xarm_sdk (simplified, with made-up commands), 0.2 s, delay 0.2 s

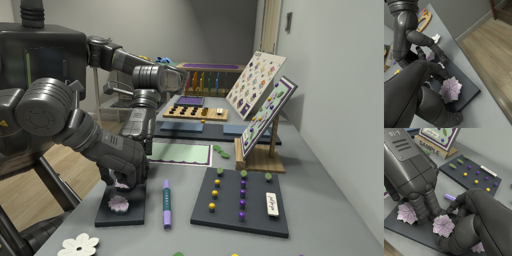R 573 -145 34, -21 26 -94, 77 64 0, 32, tips 15 14 124, 15 78 125, 6 44 74, -10 40 66, -22 39 59. L 524 -77 24, 3 -5 -100, -42 90 -6, 66, tips 15 -6 125, 24 -86 126, 6 -87 125, -10 -40 66, -22 -39 59. Base. Camera 956 -508 325, -50 80 -32, 84 54 3
right.set_servo_cartesian([573.2, -145.2, 34.1, 179.7, -19.8, 129.8])
right.set_gripper_position(283)
right.move_thumb(14.8, 14.1, 124.3)
right.move_index(15.4, 78.4, 125.5)
right.move_middle(6.1, 43.6, 74.3)
right.move_ring(-9.9, 40.1, 65.9)
right.move_little(-21.6, 39.5, 59.2)
left.set_servo_cartesian([523.7, -77.1, 24.1, -176.6, 0.3, -155.0])
left.set_gripper_position(584)
left.move_thumb(15.3, -5.7, 124.7)
left.move_index(23.7, -86.4, 125.7)
left.move_middle(6.3, -86.9, 125.3)
left.move_ring(-9.9, -40.4, 66.0)
left.move_little(-21.6, -39.3, 59.5)
base.move(0.0, 0.0, 0.0)

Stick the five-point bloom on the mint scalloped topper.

right.set_servo_cartesian([572.8, -144.8, 27.1, 179.8, -19.8, 129.5])
right.set_gripper_position(104)
right.move_thumb(15.9, 26.7, 123.0)
right.move_index(16.2, 66.5, 124.1)
right.move_middle(6.1, 43.5, 70.2)
right.move_ring(-9.8, 40.0, 62.5)
right.move_little(-21.0, 39.5, 56.7)
left.set_servo_cartesian([522.6, -75.5, 16.9, -177.9, -0.1, -155.0])
left.set_gripper_position(587)
left.move_thumb(15.4, -6.5, 124.7)
left.move_index(23.7, -86.4, 124.7)
left.move_middle(6.3, -87.8, 126.4)
left.move_ring(-9.9, -40.6, 66.1)
left.move_little(-21.4, -39.3, 59.5)
